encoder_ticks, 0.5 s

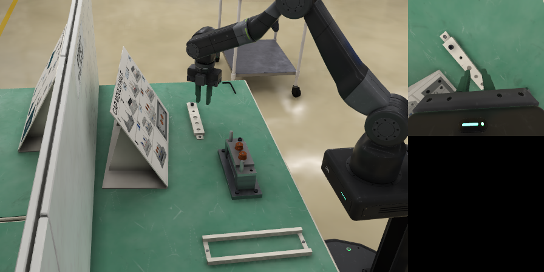R joints 35 53 65 0 62 86, 524 -399 85, 0 1 -100, -86 51 1, 26. Torso joints 444. Base. Camera 797 1026 917, -16 -81 -56, -99 17 4
2442,2651,2787,2051,2757,3022,26,444,0,0,2048

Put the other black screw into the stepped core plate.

2490,2774,2596,2049,2822,2975,26,444,0,0,2048
